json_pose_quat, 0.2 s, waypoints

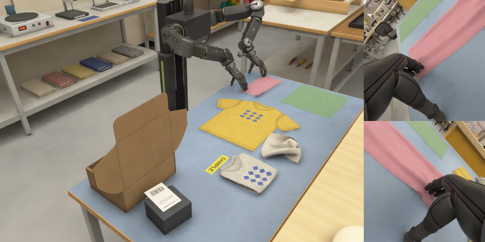R 505 -102 11, 3 0 -100, 100 0 3, 81, tips 13 -10 103, 17 89 104, 3 90 105, -11 90 102, -24 88 86. L 502 109 11, 3 1 -100, -100 0 -3, 81, tips 13 11 103, 17 -90 104, 3 -90 105, -11 -90 102, -23 -88 86. Base. Camera 1368 -1589 882, -56 63 -55, 76 65 -4
{"right": {"position": [0.505, -0.102, 0.011], "rotation": [0.011, 0.707, 0.707, 0.012], "gripper": 0.081, "thumb": [0.013, -0.010, 0.103], "index": [0.017, 0.089, 0.104], "middle": [0.003, 0.090, 0.105], "ring": [-0.011, 0.090, 0.102], "little": [-0.024, 0.088, 0.086]}, "left": {"position": [0.502, 0.109, 0.011], "rotation": [0.013, -0.707, 0.707, -0.006], "gripper": 0.081, "thumb": [0.013, 0.011, 0.103], "index": [0.017, -0.090, 0.104], "middle": [0.003, -0.090, 0.105], "ring": [-0.011, -0.090, 0.102], "little": [-0.023, -0.088, 0.086]}, "base": [0.000, 0.000, 0.000]}

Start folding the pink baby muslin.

{"right": {"position": [0.509, -0.102, 0.010], "rotation": [0.009, 0.707, 0.707, 0.011], "index": [0.018, 0.090, 0.104], "middle": [0.003, 0.090, 0.106], "ring": [-0.010, 0.091, 0.102], "little": [-0.024, 0.088, 0.085]}, "left": {"position": [0.506, 0.109, 0.009], "rotation": [0.010, -0.707, 0.707, -0.005], "thumb": [0.012, 0.011, 0.103], "middle": [0.003, -0.089, 0.105]}}
